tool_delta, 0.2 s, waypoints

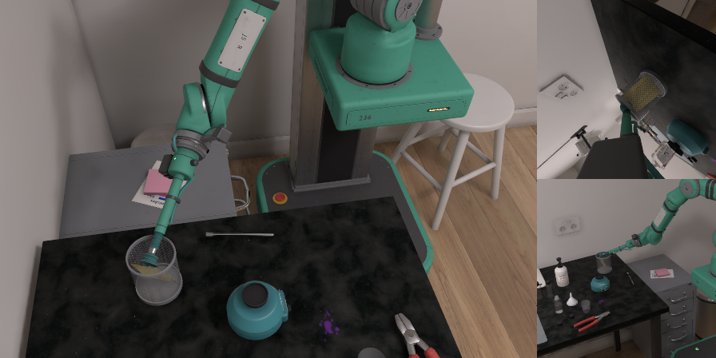R -196 728 471, -26 34 -90, 56 82 15, 40. Camera 1571, 0 74 67, 100 0 0

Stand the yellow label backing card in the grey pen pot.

R500500500500500500500
